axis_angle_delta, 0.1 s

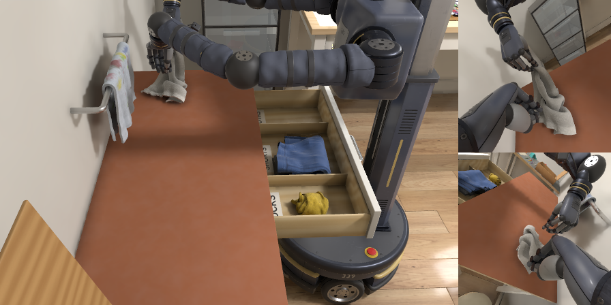R 640 -215 861, 0 0 -100, 2 100 0, 0, tips 13 46 123, 22 47 125, 1 53 128, -13 47 122, -27 49 109. L 650 -57 858, 0 0 -100, -27 96 0, 0, tips 13 -42 121, 24 -51 126, 3 -52 126, -12 -51 122, -27 -53 109. Base. Camera 406 1213 1550, 2 -77 -63, -100 -3 0

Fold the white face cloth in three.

right position: -0.1 0.0 -0.2; thumb: 0.8 3.7 -2.3; index: -0.3 -2.1 -1.2; middle: 0.5 -1.8 -1.0; ring: 0.0 0.0 0.0; little: 0.0 0.0 0.0
left position: 0.7 -0.4 -0.3; rotation: 0.01 -0.31 0.95 1.6; gripper: 2.9; thumb: 0.0 2.2 0.2; index: -0.1 -2.1 0.1; middle: 0.0 -2.4 0.1; ring: 0.0 -1.7 0.1; little: -0.1 -2.1 0.1
base: 0.0 0.0 0.0
